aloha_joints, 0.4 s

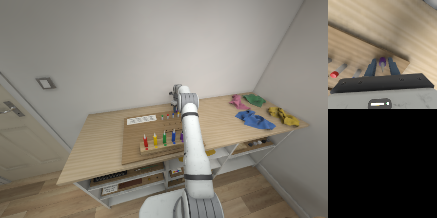R joints 11 60 52 0 67 -43, 769 -143 38, 0 0 -100, 53 -85 0, 34. Torso joints 494. Base. Camera 9 132 679, 77 -16 -62, -20 -98 0
[0.198, 1.054, 0.913, -0.003, 1.172, -0.758, 0.31, 0.494, 0.000, 0.000, 0.000]

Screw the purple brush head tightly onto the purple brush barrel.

[0.198, 1.058, 0.914, -0.003, 1.166, -0.758, 0.00, 0.494, 0.000, 0.000, 0.000]
